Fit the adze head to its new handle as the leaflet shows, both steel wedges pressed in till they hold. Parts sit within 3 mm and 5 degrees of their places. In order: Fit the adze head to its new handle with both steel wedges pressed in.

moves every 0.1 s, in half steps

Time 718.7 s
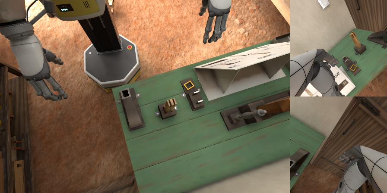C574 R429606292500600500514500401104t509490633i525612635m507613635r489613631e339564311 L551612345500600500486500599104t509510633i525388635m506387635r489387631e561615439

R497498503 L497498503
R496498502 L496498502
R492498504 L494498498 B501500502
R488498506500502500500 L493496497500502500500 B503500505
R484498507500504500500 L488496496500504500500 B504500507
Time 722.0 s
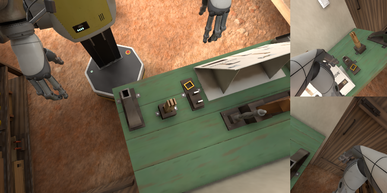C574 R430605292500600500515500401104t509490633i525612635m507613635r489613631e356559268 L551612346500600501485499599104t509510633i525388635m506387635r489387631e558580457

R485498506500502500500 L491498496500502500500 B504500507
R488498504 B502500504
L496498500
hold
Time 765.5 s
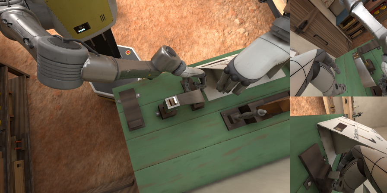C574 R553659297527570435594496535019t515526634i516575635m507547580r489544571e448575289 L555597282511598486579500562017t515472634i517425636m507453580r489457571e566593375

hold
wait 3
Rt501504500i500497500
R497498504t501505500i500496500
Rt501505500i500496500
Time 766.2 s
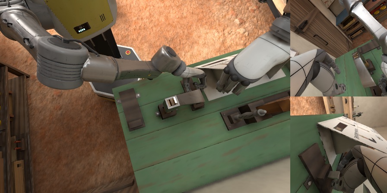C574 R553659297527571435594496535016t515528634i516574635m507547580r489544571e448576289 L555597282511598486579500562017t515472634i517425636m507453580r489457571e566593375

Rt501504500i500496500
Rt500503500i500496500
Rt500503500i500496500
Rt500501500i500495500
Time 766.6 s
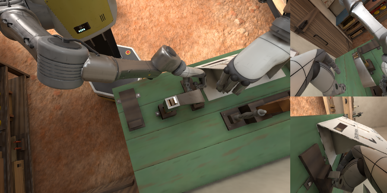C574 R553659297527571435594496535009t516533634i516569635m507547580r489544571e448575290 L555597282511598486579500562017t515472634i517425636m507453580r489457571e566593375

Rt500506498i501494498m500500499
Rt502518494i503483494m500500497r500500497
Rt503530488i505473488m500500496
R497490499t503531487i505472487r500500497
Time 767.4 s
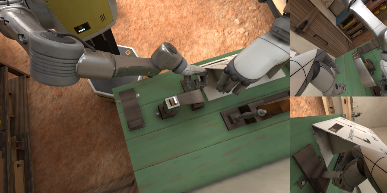C574 R553655297528570435594495535006t516535634i517567635m507547574r489544566e447570290 L555597282511598486579500562017t515472634i517425636m507453580r489457571e566593375

R472460528t504530487m500500497r500501497e489460510
R455454540500494500500t504530487m500500497r500501497e475454500
R439442543500482500500t503530487m500500497r500501498e456448485
R431434528500468500500t503530487m500501497r500501498
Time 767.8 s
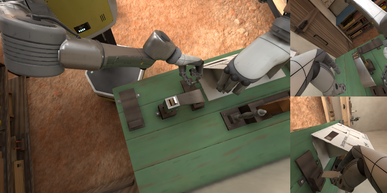C574 R547645303530570436592495538006t516535634i517567635m507547570r489545562e441560290 L555597283511598486579500562017t515472634i517425636m507453580r489457571e566593375

R430436501501454502500t503530487r500501499
R435438480501444502500t503530487m500501499r500501499
R442444472501442502500t503530487
R446450470501442502500t503530487
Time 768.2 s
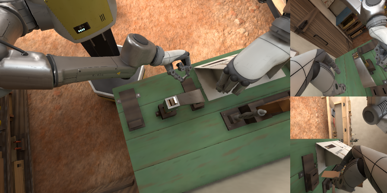C574 R533631303553570452571496571006t516535634i517567635m507548568r489546560e419556276 L555597282511598486579500562017t515472634i517425636m507453580r489457571e566593375

R448452471501440502500t503530487
R451452472500440500500t503530487
R453452471501440502500t503530487
R454452468501440502500t503530487
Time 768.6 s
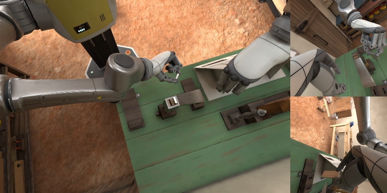C574 R523621299568570478534497594006t516535634i517567635m507548568r489546560e402558268 L555597282511598486579500562017t515472634i517425636m507453580r489457571e566593375

R454452468501440502500t503530487
R458454459501442502500t503530487
R464454444501442502500t503530487
R479468430501444502500t503530487
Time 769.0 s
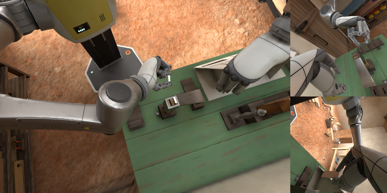C574 R515611291571570508492497600006t516535634i517567635m507548568r489546560e399560266 L555597283511598486579500562017t515472634i517425636m507453580r489457571e566593375

R500488419501448502500t503530487
R514502427501462502500t503530487
R519510447499482503500t503530487
R514510470498494501500t503530487
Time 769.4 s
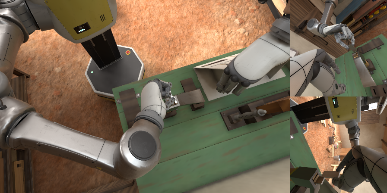C574 R517610277565571528465495594006t516535634i517567635m507548568r489546560e414569267 L555597282511598486579500562017t515472634i517425636m507453580r489457571e566593375

R502504487t503530487
R496500497t503530487
R497500499498502501500t503530487
R498500501t503530487
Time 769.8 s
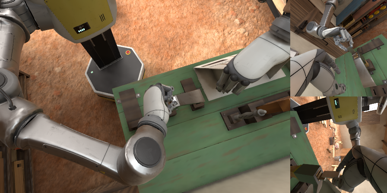C574 R517611275565571527465496593006t516535634i517567635m507548568r489546560e416571267 L555597283511598486579500562017t515472634i517425636m507453580r489457571e566593376

Rt503530487
R496500502499500503500t503530487
R499502503497500506500t503530487
R504506503496502509500t503530487
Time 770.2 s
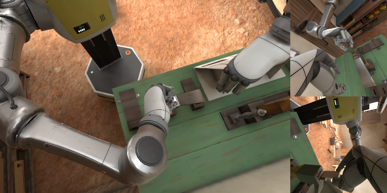C574 R518611275563573527465496594006t516535634i517567635m507548568r489546560e417570268 L555597282511598486579500562017t515472634i517425636m507453580r489457571e566593376

R504508503497502511500t503530487
R499508503t503530487
R496508502t503530487
R496508502t503530487
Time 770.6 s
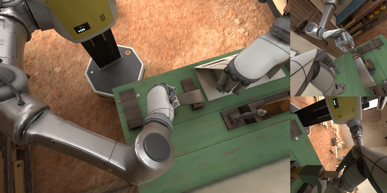C574 R518614276560576525466496594006t516535634i517567635m507548568r489546560e420571269 L555597283511598486579500562017t515472634i517425636m507453580r489457571e566593375

R496508502t503530487
R496508502t503530487
R496508502t503530487
Rt503530487
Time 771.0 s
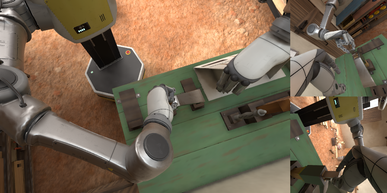C574 R518616276560576525466496594006t516535634i517567635m507548568r489546560e420572269 L555597282511598486579500562017t515472634i517425636m507453580r489457571e566593375

Rt503530487
Rt503530487
Rt503530487
Rt503530487
Rt503530487
Rt503530487
R495498503t503530487
Rt503530487
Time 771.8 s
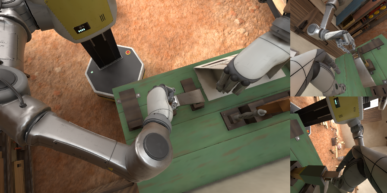C574 R518616276560576525466496594006t516535634i517567635m507548568r489546560e419572269 L555597282511598486579500562017t515472634i517425636m507453580r489457571e566593376

Rt503530487
Rt503530487
Rt503530487
R496506502t503530487
R496518502t503530487
R496526500t503530487
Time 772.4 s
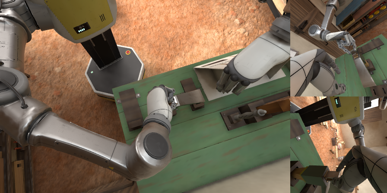C574 R518619276560576525466496594006t516535634i517567635m507548568r489546560e419572268 L555597283511598486579500562017t515472634i517425636m507453580r489457571e566593376

R496524500t503530487
R496516500t503530487
R496506502t503530487
Rt503530487
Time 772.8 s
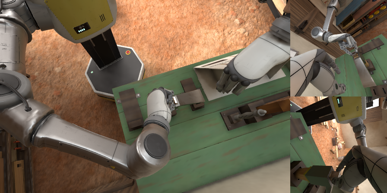C574 R518622276560576525466496594006t516535634i517567635m507548568r489546560e419574267 L555597282511598486579500562017t515472634i517425636m507453580r489457571e566593375

Rt503530487
Rt502528489i505472488
Rt501514496i502486496
R498496501t500500499i499500500
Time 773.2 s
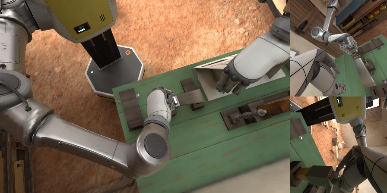C574 R518622276560576525466496594007t516535634i517567635m507548568r489546560e419574267 L555597282511598486579500562017t515472634i517425636m507453580r489457571e566593376

Rt500499500i499500500
R496496502i500500499
Rt500499500i500500499
R496494502i500501500
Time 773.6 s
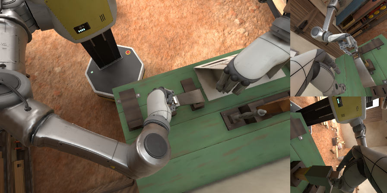C574 R518621276560576525466496594011t516532634i516569635m507548568r489546560e419574268 L555597282511598486579500562017t515472634i517425636m507453580r489457571e566593376

R496486502t499495500i500505500m500500501r500499501
R496476500t499493500i500508500m500499505r500498505
R496472500i500505500m500499504r500499506
R496474500m500498508r500499506
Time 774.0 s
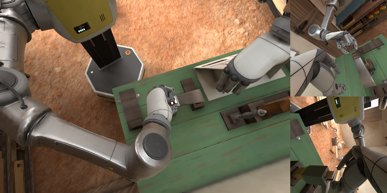C574 R518617276560576525466496594020t515526634i516576635m507547572r489545565e419573268 L555597283511598486579500562017t515472634i517425636m507453580r489457571e566593376

R496484500m500500507r500499506
R496492500m500500506
Rr500499503
R496498502
Ri500501500m500500501r500500501
Rt501503500i500498500
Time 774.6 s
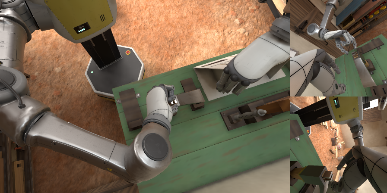C574 R518616276560576525466496594020t514525634i517576635m507547579r489543571e419572268 L555597282511598486579500562017t515472634i517425636m507453580r489457571e566593375

Rt501504500i500497500
hold
Rt500503500i499496500
Rt500503500
